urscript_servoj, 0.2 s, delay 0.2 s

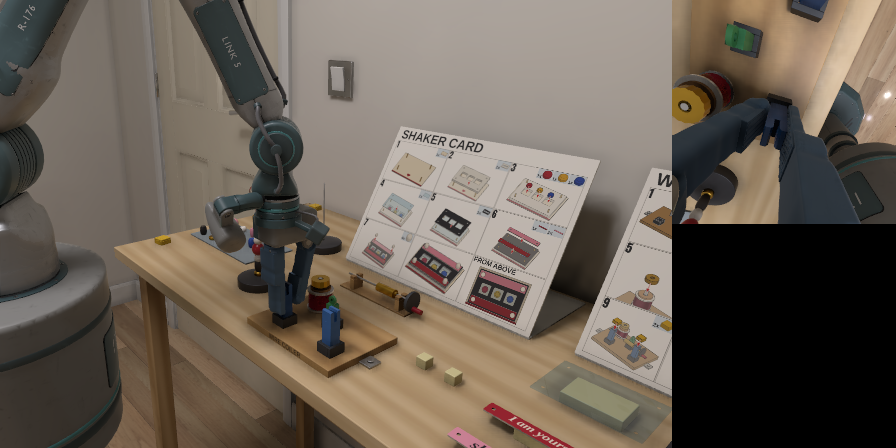R joints 18 25 131 0 24 -126, 413 -125 849, 0 0 -100, -95 -32 0, 17. Torso joints 148. Base. Camera 177 -872 1245, 38 87 -32, 92 -40 2
servoj([0.3136, 0.4415, 2.2785, -0.0056, 0.4137, -2.2028])
rq_move(208)
set_torso([0.148])
set_base([0.000, 0.000, 0.0000])

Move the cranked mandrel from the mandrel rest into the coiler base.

servoj([0.3126, 0.4404, 2.2777, -0.0054, 0.4174, -2.2022])
rq_move(176)
set_base([0.000, 0.000, -0.0005])
